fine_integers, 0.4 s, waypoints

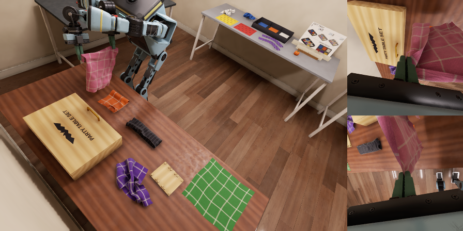R 455 210 323, 17 37 -91, 7 -93 -36, 2. L 669 213 331, 19 37 -91, -98 15 -15, 2. Base. Camera 1087 1081 1005, -57 -30 -76, -64 75 19
45543,20960,32340,-27533,-470,-2585,180,66910,21300,33080,-18108,20466,2123,225,0,0,0

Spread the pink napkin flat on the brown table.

45407,20986,32383,-27527,-502,-2569,60,66984,21331,33070,-18100,20426,2070,0,7,-14,-3
